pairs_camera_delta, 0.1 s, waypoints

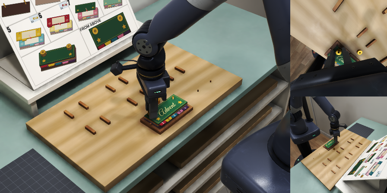R 16 36 1172, 2 76 64, -28 -62 74, 25. Camera 843, -2 -77 -64

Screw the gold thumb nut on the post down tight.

position x=+0 y=+0 z=+0 rotation rx=-0.7 ry=-29.2 rz=-24.4
